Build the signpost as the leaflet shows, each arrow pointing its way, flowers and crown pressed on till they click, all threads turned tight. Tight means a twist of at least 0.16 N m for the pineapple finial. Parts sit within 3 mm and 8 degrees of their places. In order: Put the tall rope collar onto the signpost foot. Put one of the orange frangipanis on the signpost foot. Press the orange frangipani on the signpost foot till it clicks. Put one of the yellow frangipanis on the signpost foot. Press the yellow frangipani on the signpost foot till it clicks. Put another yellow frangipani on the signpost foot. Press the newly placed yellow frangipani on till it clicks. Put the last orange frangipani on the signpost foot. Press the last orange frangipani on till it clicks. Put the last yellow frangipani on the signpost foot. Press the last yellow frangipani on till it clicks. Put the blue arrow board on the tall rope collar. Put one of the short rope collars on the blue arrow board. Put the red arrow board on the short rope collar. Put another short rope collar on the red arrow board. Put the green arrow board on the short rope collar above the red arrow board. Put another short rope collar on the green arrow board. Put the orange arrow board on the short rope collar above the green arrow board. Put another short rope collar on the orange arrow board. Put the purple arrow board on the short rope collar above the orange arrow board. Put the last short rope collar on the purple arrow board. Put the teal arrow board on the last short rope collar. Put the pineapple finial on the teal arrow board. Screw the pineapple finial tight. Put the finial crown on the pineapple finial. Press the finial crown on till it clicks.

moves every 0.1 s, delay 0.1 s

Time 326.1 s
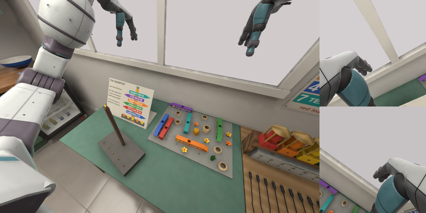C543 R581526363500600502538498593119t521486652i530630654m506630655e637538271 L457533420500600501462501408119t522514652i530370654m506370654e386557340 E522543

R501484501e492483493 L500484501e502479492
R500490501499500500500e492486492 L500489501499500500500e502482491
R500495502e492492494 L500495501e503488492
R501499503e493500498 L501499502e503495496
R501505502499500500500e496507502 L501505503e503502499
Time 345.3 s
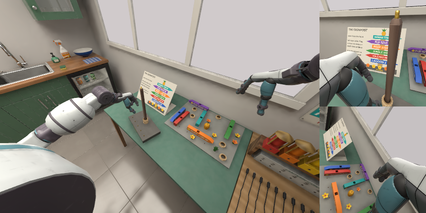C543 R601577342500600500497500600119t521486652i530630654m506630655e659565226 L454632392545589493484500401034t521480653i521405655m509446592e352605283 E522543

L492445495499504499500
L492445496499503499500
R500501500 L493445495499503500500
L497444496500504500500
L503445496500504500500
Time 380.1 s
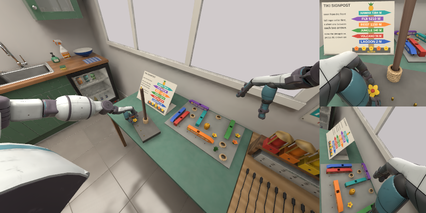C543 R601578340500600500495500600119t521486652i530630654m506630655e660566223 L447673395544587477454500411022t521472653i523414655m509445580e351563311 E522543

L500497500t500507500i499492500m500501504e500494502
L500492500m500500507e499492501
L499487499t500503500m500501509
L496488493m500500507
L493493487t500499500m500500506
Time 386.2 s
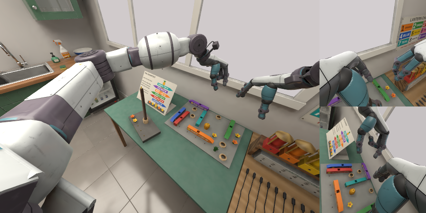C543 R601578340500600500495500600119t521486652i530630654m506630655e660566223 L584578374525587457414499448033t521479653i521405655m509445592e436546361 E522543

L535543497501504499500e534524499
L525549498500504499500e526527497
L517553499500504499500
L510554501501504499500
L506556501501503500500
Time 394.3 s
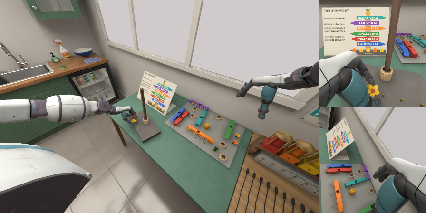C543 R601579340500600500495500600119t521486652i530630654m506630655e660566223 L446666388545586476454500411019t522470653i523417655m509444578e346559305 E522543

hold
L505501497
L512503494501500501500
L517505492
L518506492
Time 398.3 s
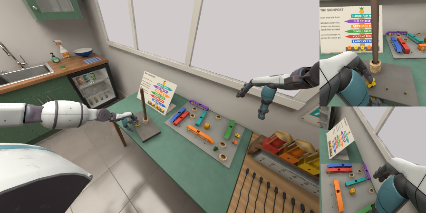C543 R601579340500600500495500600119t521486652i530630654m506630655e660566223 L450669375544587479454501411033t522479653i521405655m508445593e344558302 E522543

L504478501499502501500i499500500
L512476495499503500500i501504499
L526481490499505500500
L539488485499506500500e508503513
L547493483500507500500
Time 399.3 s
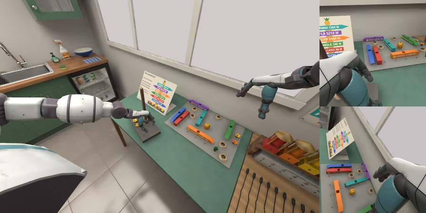C543 R601578340500600500495500600119t521486652i530630654m506630655e660566223 L487655361537587468437499423034t522479653i522405654m508445593e353563315 E522543

L550494484500507499500e525514526
L551496485500507500500e529514528
L552497487500507500500
L552498488500507500500
L552500491500507500500
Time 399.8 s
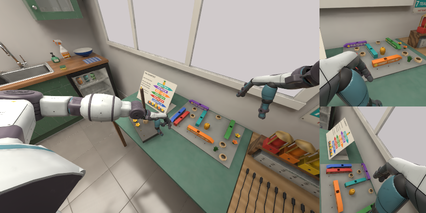C543 R601578340500600500495500600119t521486652i530630654m506630655e660566223 L515652353533587464427499432034t522479653i522405654m508445593e370572329 E522543

L553500493500507499500e542516528
L553502494500506499500e544514527
L553503496500506500500
L553504498500506500500
L553505500500506499500
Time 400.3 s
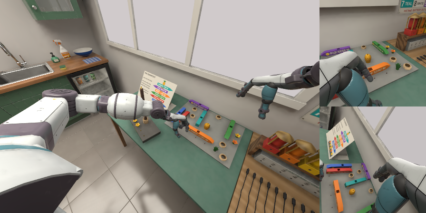C543 R601578340500600500495500600119t521486652i530630654m506630655e660566223 L541653350529587459419499441034t522479653i522405654m508445593e390579341 E522543

L553507502501505499500
L553507504501505500500e553509516
L553508505500505500500e554506514
L552508506501505500500e554508510
L552510505501505500500e554510507
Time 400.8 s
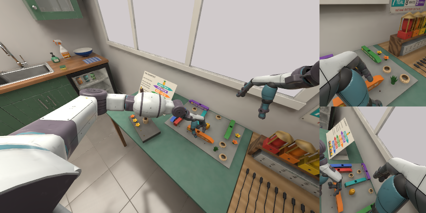C543 R601578340500600500495500600119t521486652i530630654m506630655e660566223 L573657352524587456413499451034t522479653i522405654m508445593e425586351 E522543

L552509505501505499500e554510504
L552509506501504499500e555510500
L552509506501504500500e556510497
L552509505500505500500e558510493
L552510505500505499500e559511490
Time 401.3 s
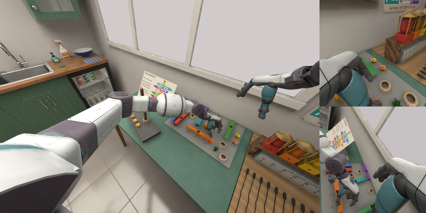C543 R601578340500600500495500600119t521486652i530630654m506630655e660566223 L599661354520586454409499459034t522479653i522405654m508445593e450590351 E522543

L553509507501504499500
L552510506502504500500
L549510505501504500500
L545509505501504500500
L534507504
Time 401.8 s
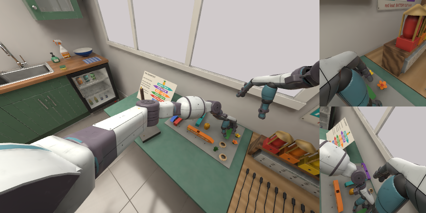C543 R601578340500600500495500600119t521486652i530630654m506630655e660566223 L629667356515586451405499470034t522479653i522405654m508445593e491596339 E522543

L522504503502501499500
L510503503
L502501502501500500500
hold
hold
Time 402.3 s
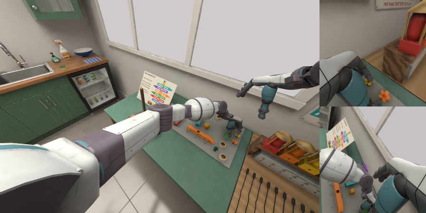C543 R601578340500600500495500600119t521486652i530630654m506630655e660566223 L635668357514587452404500471034t522479653i522405654m508445593e500596335 E522543

L502504493
L504508486e498503499
L504515481e500506497
L504519481e501509494
L504520485e503511492
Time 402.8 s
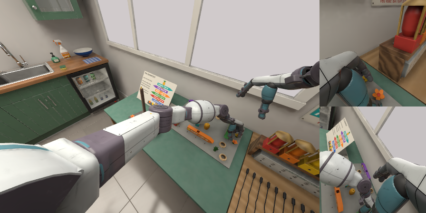C543 R601578340500600500495500600119t521486652i530630654m506630655e660566223 L636672351514587452404500471034t522479653i522405654m508445593e500597334 E522543

L502517492e504509492
L501509497e503504495
L500503499
hold
hold
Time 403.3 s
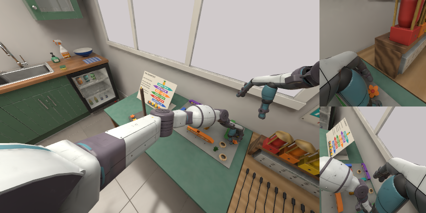C543 R601579340500600500495500600119t521486652i530630654m506630655e660566223 L637678348514587452404500471034t522479653i522405654m508445593e501601331 E522543

Lt500499500i500501500
L501501500t500496500i500504500
L501502500
L500502500t499496500i500504500
L500502501t499497500i500504500
L500502500t499497500i500504500
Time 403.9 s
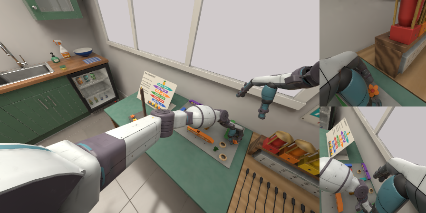C543 R601579340500600500495500600119t521486652i530630654m506630655e660566223 L637679348514587452404500471028t522475653i522408654m508445593e502601330 E522543

Lt500497500i500504500
Lt500497500i500504500
Lt500496500i500504500
Li500504500
Lt500501500i500499500
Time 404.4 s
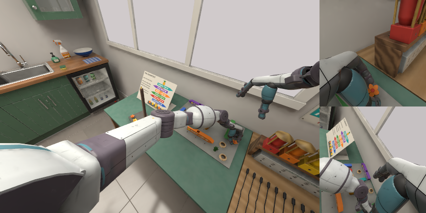C543 R601578340500600500495500600119t521486652i530630654m506630655e660566223 L637679348514587452404500471021t521471653i522414655m508445593e502601330 E522543

Lt501497499i501504499m500500499
Lt501491498i501510498m500501496
Lt501486497i502514497
Lm500500496
Lm500500496
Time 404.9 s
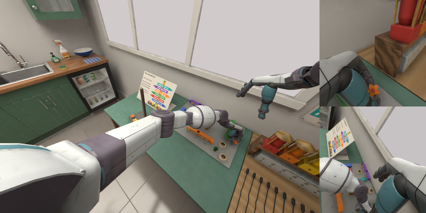C543 R601578340500600500495500600119t521486652i530630654m506630655e660566223 L637679348514587452404500471018t521470653i523416654m508446590e502601330 E522543

Lm500500496
Lm500500496
Lm500500496
L500499500
L500492500m500500496
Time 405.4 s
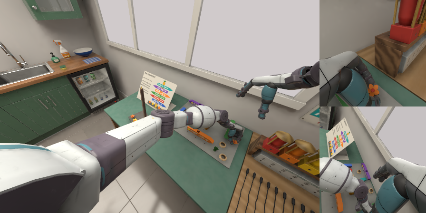C543 R601578340500600500495500600119t521486652i530630654m506630655e660566223 L637679348514587452404500471019t521470653i523416654m508446583e502601330 E522543

L499484500
L494475500500499500500
L486472499m500499498
L472476499500497500500e458487527
L460484497499495500500e446488529
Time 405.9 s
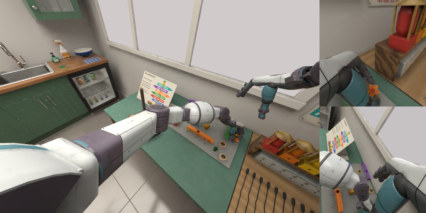C543 R601578340500600500495500600119t521486652i530630654m506630655e660566223 L634670348515587453405500470019t521470653i523416654m508446580e494597337 E522543

L451490497499494499500e439490526
L447492496499494500500e438491521
L447491497499494500500e440489517
L447493496499494500500e442490512
L446494495498494500500e442492508
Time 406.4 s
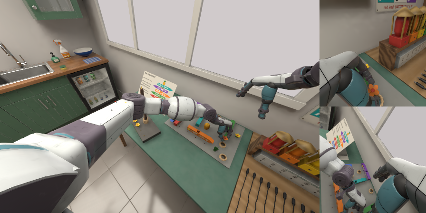C543 R601578340500600500495500600119t521486652i530630654m506630655e660566223 L606663346522587456409501458019t521470653i523416654m508445579e456589351 E522543

L446493496498494500500
L446493496499494501500
L447493496499494501500
L447493497499494500500
L446495498499494500500e445495490
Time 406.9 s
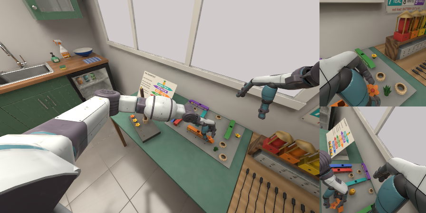C543 R601578340500600500495500600119t521486652i530630654m506630655e660566223 L580659345527587458415501448019t521470653i523416654m508445579e431588351 E522543

L446496499499493501500e446493488
L447496501499493501500e447493485
L447497502500493501500e448493482
L447498503500493500500e449491480
L447499505499493500500
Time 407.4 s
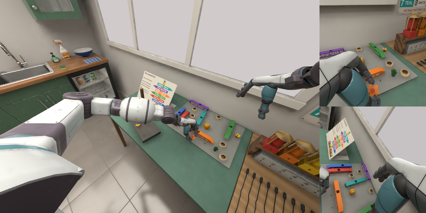C543 R601578340500600500495500600119t521486652i530630654m506630655e660566223 L548656345533587463424501435019t521470653i523416654m508445579e395584341 E522543

L447500506499493500500
L447500508500492500500
L447502508500492501500
L448502510499492501500e461481475
L449503511499492500500e464479475
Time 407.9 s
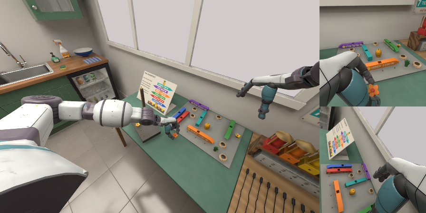C543 R601578340500600500495500600119t521486652i530630654m506630655e660566223 L522656349537587467433501425019t521470653i523416654m508445579e374579330 E522543

L449505513500492500500e466481474
L449506514500492500500e469482474
L450505516500491500500e473481475
L451506517500491500500
L451508517500491501500
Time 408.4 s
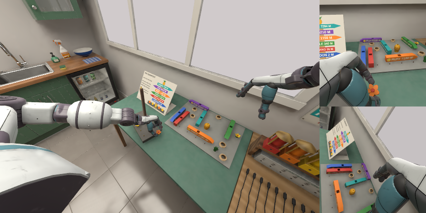C543 R601578340500600500495500600119t521486652i530630654m506630655e660566223 L492658358543587474448501415019t521470653i523416654m508445579e353566313 E522543

L451509518499491501500
L452508521500491500500
L453509521500491500500
L454509520500492500500
L459508517500492500500
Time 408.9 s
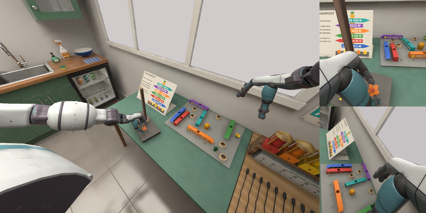C543 R601578340500600500495500600119t521486652i530630654m506630655e660566223 L468663368546587481462500408019t521470653i523416654m508445579e346560304 E522543

L469506513500494501500t502487498m500499500
L480505509500496501500
L490502505
hold
hold
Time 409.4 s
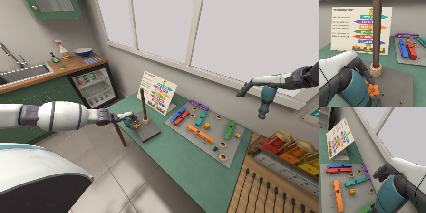C543 R601578340500600500495500600119t521486652i530630654m506630655e660566223 L453666374548587485470500404019t522470653i523416654m508444579e342556300 E522543

hold
L507501499
L513503497
L518505496499500501500
L519506495499500502500
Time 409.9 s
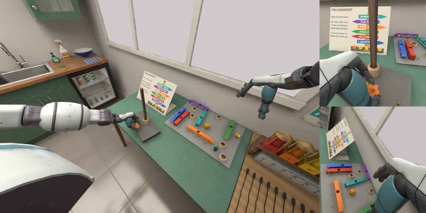C543 R601578340500600500495500600119t521486652i530630654m506630655e660566223 L457667373547587485470499404019t522470653i523416654m508444579e343558301 E522543

L514507497
L506509498
L501510499
L500508500
L500504500
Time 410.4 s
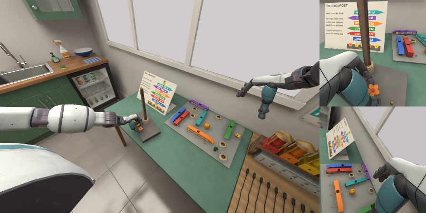C543 R601578340500600500495500600119t521486652i530630654m506630655e660566223 L462671372546587484470498405019t522470653i523416654m508444579e346563303 E522543

hold
L500500500
hold
Lt500490498i501509498
L500501500t500497499i500503499
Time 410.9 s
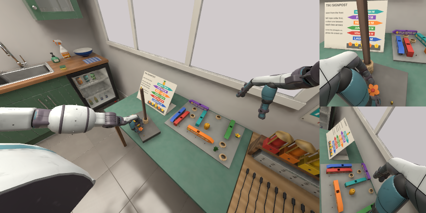C543 R601578340500600500495500600119t521486652i530630654m506630655e660566223 L462672372546587484470498405019t522470653i523416654m508444579e346564304 E522543

L500502500t500501500i500499500
L500502500
Lt500501500
Lt500501500i500499500
Lt500503500i499497500
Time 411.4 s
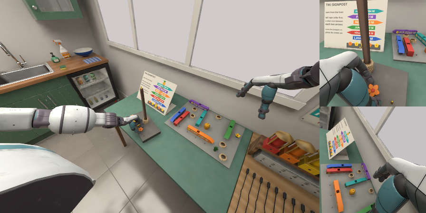C543 R601578340500600500495500600119t521486652i530630654m506630655e660566223 L462672372546587484470498404023t522472653i523414654m508444579e346564304 E522543

L500499500t500506500i499493500m500501504
L500497500m500502508
L499492500m500502509
L499488499t500501500m500501509
L498488493m500500506
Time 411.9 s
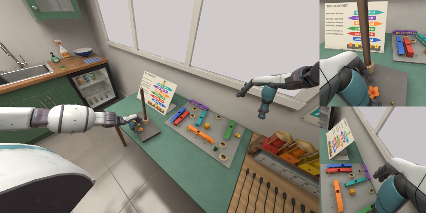C543 R601578340500600500495500600119t521486652i530630654m506630655e660566223 L461670372546587485471499404030t522477653i522407654m508446587e346563303 E522543

L497492486
L494497482m500499502
L494501481499500500500
L496507487
L499511495
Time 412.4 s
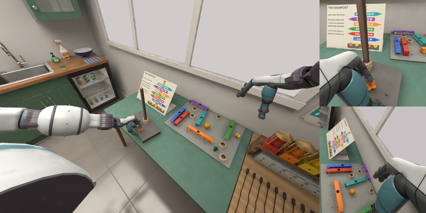C543 R601578340500600500495500600119t521486652i530630654m506630655e660566223 L459668364546587484471498404031t522477653i522407654m508446592e343559299 E522543

L500514499
L500515499
L500515498
Li498496501
hold
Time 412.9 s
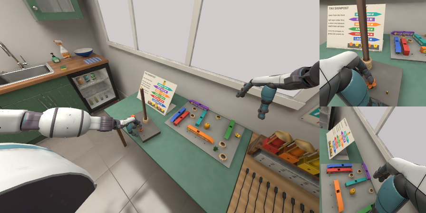C543 R601579341500600500495500600119t521486652i530630654m506630655e660566224 L459670365547587486471501404029t522477653i523410653m508445593e343560300 E522543

Li497495502
L500512497t500501500i496492502
L500506497i496491502
L500500497i496490501
L499493499i497491500
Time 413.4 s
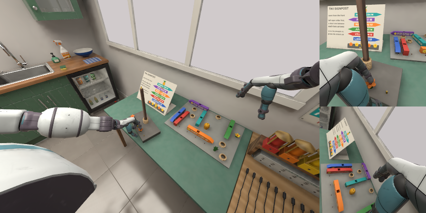C543 R601579340500600500495500600119t521486652i530630654m506630655e660566223 L459669364547587485470500404032t521478653i521407655m508445593e342559299 E522543

L499485502i497492500
L506478502499501500500i500501499
L515476501i501505499
L530482501500502500500e509506513
L544490502500503500500
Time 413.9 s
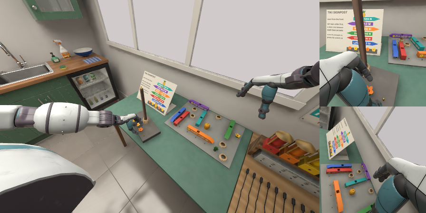C543 R601578340500600500495500600119t521486652i530630654m506630655e660566223 L463660365546587484470498405034t522479653i521404654m508445593e342556299 E522543

L553493503500503500500
L555495502499503500500
L555493502500503500500
L554494501501503500500
L554494501501503500500e532524530
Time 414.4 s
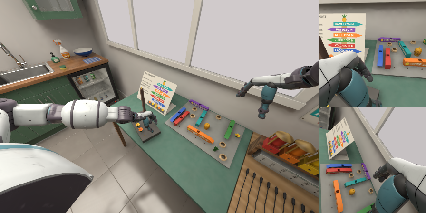C543 R601578340500600500495500600119t521486652i530630654m506630655e660566223 L495656365545587480463498407033t522479653i522405654m508445593e356572315 E522543

L554493502500503500500e535521530
L555493502500503500500e537521529
L555494501500503499500e539521527
L554497501500503500500e541521526
L555495502501503500500e544519525
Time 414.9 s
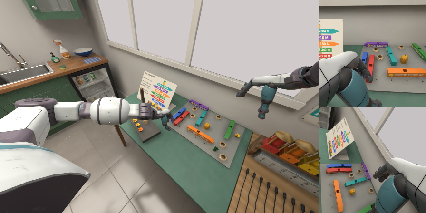C543 R601579340500600500495500600119t521486652i530630654m506630655e660566223 L525652366544587477458498410033t522479653i522405654m508445593e378583331 E522543

L555497501501503500500e546517523
L555499501501503499500e547516522
L555500502500504499500
L554501501500504500500
L555500502501503500500
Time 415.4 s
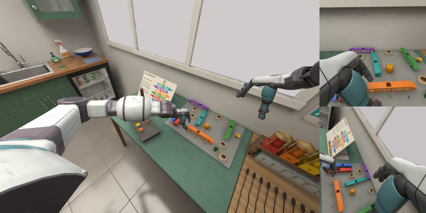C543 R601578340500600500495500600119t521486652i530630654m506630655e660566223 L555651366542587474451498413033t522479653i522405654m508445593e404591342 E522543

L555503501501503499500e551510513
L555505502501504499500e551507511
L554505502501504499500e552506509
L554508501500503500500e552506506
L554509502501503500500e553506504
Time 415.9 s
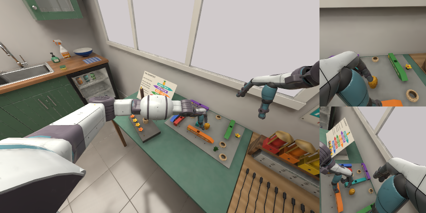C543 R601579340500600500495500600119t521486652i530630654m506630655e660566223 L585654367541587471445498417033t522479653i522405654m508445593e433595349 E522543

L554509502501504499500e553504502
L553511502501504499500e553503499
L553512502501504499500e555503496
L553512502501504499500e556502493
L553515502500504499500e557501490
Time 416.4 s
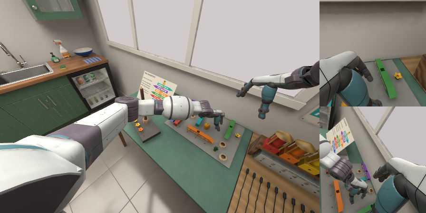C543 R601578340500600500495500600119t521486652i530630654m506630655e660566223 L615660367538587468438499422033t522479653i522405654m508445593e464595348 E522543

L552515503501504499500e558500487
L550515503501503500500e557500484
L546514502501503500500e554500481
L535511501501502499500e542501482
L522507502501501499500e528500486
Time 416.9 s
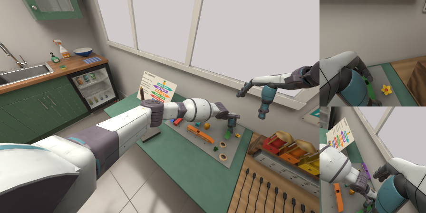C543 R601578340500600500495500600119t521486652i530630654m506630655e660566223 L638666367536586465432499427033t522479653i522405654m508445593e489595341 E522543

L509504502
hold
L499501502
hold
L501501499
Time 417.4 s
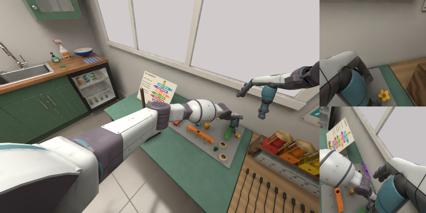C543 R601578340500600500495500600119t521486652i530630654m506630655e660566223 L643667368536586465432500427033t522479653i522405654m508445593e497595337 E522543

L505504496
L509508492
L513515488
L515520486
L511520490
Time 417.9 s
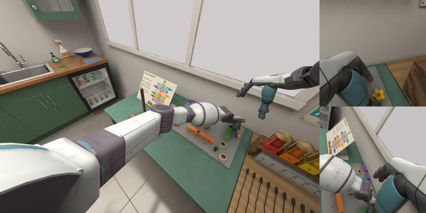C543 R601578340500600500495500600119t521486652i530630654m506630655e660566223 L647672364536586465432500427033t522479653i522405654m508445593e501597334 E522543

L506517495
L502509499
hold
hold
hold
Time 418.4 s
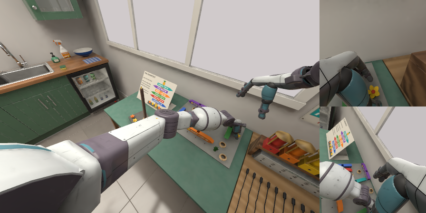C543 R601578340500600500495500600119t521486652i530630654m506630655e660566223 L649678362537586466432500427033t522479653i522405654m508445593e506600329 E522543

L500502499t500499500i500501500
L501503499t500496500i500504500
hold
L500502499t500496500i500504500
Lt500497500i501504500
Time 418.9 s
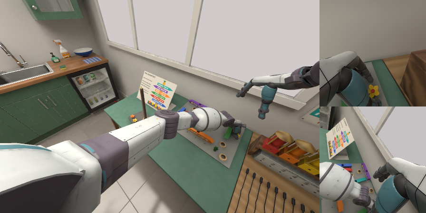C543 R601579340500600500495500600119t521486652i530630654m506630655e660566223 L650679362537586466432500427028t522475653i522408654m508445593e506600328 E522543

L500502499t500497500
L500501500t499497500i500504500
L500501500t500496500i500504500
Lt500496500
Lt500496500i500504500
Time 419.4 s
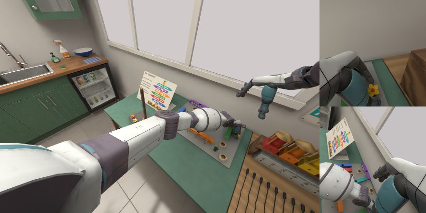C543 R601579340500600500495500600119t521486652i530630654m506630655e660566223 L649679362537586466432500427021t522471653i522413654m508445593e506600328 E522543

Lt500499500i500501500
Lt500494499i501506499m500500498
Lt501489497i502511497m500501496
Lt501487497i502513497
Lt501486497i502513497m500500496
Lm500500496
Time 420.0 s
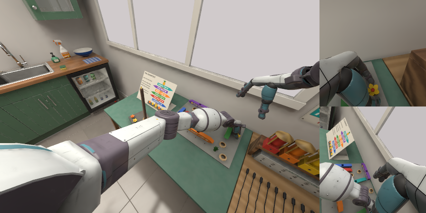C543 R601579340500600500495500600119t521486652i530630654m506630655e660566223 L649679362537586466432500427018t522469653i523415654m509446588e506600328 E522543

Lm500500496
Lt501487497m500500496
hold
L500499500m500500496
L500492500
